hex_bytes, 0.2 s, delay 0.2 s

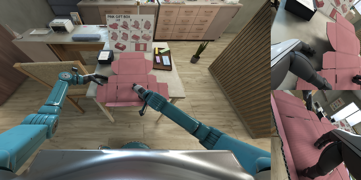R 19 521 322, -1 94 35, -60 -29 75, 72, tips 14 2 124, 21 89 125, 4 90 125. L -220 497 414, 94 27 -20, -5 -45 -89, 96, tips 15 9 124, 21 -102 125, 4 -102 125. Base. Head 0 56. Camera 1323, 0 83 56, 100 0 0

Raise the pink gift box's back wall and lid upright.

80080080080080080043E8008008008008008008008008008867D695279E7CB821016800800800800800800800800800800800800800800
